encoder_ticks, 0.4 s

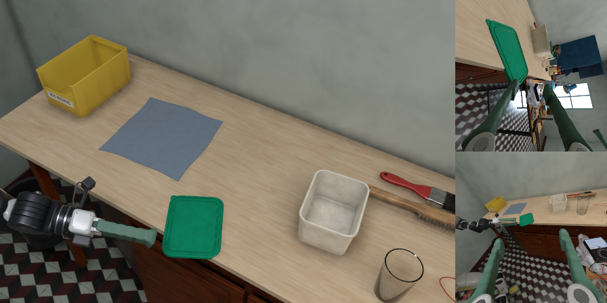R joints 52 65 -15 119 -55 23 -107, 518 -241 272, 29 88 -38, 93 -36 -12, 124. L joints 10 39 -36 129 24 -27 -97, 504 212 58, 92 -29 -27, 10 -48 87, 56. Torso joints 494. Camera 539 -327 874, 18 67 -72, 97 -24 1
2644,2786,1881,3406,1424,2304,835,124,2157,2493,1638,3520,2326,1737,940,56,494

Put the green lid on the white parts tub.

2645,2785,1881,3405,1423,2304,835,124,2086,2344,1616,3455,2457,1907,907,56,494
